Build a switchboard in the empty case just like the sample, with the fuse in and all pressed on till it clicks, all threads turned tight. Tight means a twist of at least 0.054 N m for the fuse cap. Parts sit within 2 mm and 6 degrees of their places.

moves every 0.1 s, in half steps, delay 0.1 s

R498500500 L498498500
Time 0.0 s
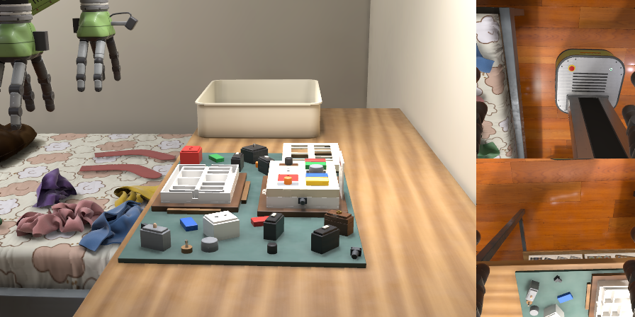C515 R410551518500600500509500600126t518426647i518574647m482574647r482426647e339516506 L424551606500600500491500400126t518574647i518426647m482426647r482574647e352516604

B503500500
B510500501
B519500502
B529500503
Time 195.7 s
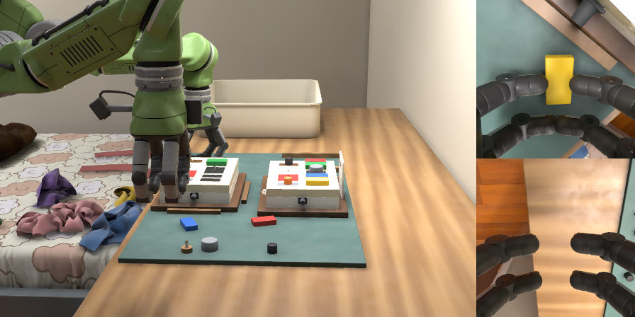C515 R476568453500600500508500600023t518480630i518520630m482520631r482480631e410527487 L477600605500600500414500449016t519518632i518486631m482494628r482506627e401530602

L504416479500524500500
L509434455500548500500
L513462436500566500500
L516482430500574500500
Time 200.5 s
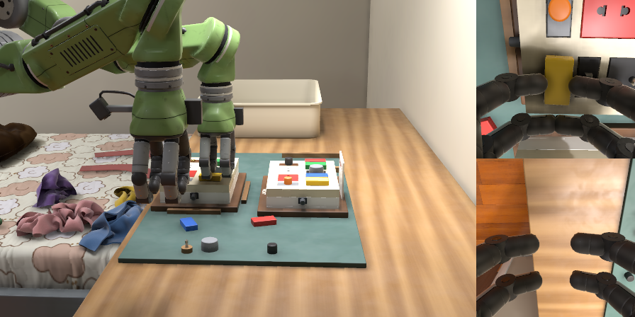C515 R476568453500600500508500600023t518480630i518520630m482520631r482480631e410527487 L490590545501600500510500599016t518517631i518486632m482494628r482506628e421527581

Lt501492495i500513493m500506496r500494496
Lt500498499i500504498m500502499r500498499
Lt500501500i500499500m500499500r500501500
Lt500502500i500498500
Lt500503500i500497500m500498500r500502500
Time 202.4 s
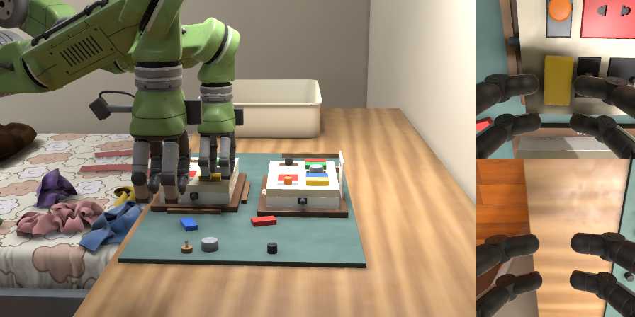C515 R476568453500600500508500600023t518480630i518520630m482520631r482480631e410527487 L490590545500600500510500599026t518521631i518479631m482480630r482521631e421527581

R498504516t500505501i500496501m500495500r500505500 L498482500
R498512534 L498460502
R497522565i500495500r500504500 L498428502
R496532589t500501498i500497498m500497498r500503498 L498402502
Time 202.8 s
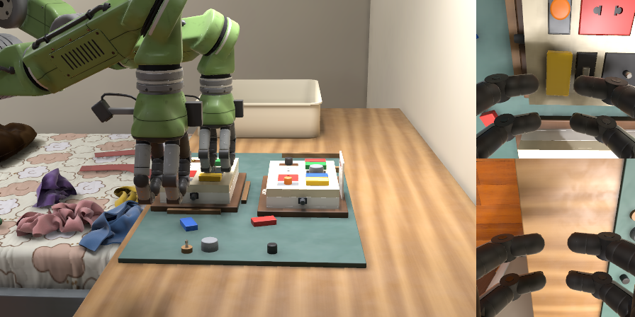C515 R476570458500600500508500600016t518485631i518517631m482516631r482484631e409528488 L490584545501600500510500599026t518521631i518479631m482480630r482521631e421526581

R496538603500502500500t500500499i500498500m500499500r500501500e486516522 L498388502e513458492
R496542605t500500499i500496499m500496499r500504499e476528535 L498384504e515450492
R498542605t500503499i500492497m500492497r500508497e477532531 L498382504e517438492
R497546595t500500501i500501501m500501501r500500501e481534526 L497386510e514428496
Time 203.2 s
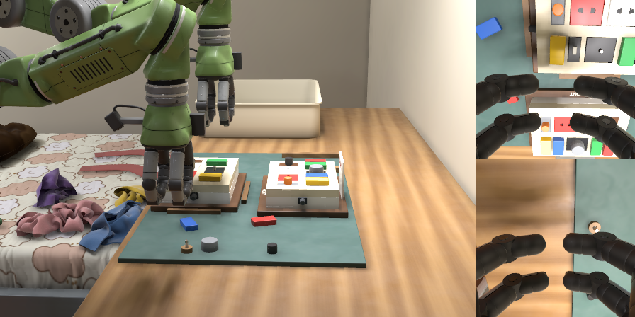C515 R475579479499600500509501600012t518485630i518513630m482513630r482487630e403534496 L490561545501600500510500599026t518521631i518479631m482480630r482521631e423517581

R498552567t500500501i500503501m500503501r500497501 L498398536
R496562539 L496418567
R498556516 L493450595
R499540506 L491478612
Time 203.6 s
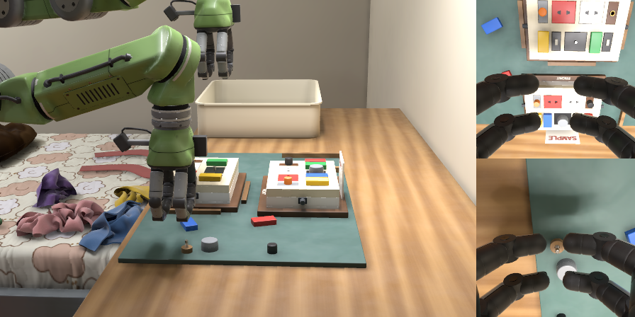C515 R475591491499600500509500600012t518486630i518514630m482514630r482486630e400540500 L490542555501600499510500599026t518521631i518479631m482480630r482521631e422505583

R498522500 L491494618
L491498618
L491500620502500502500
L491500620
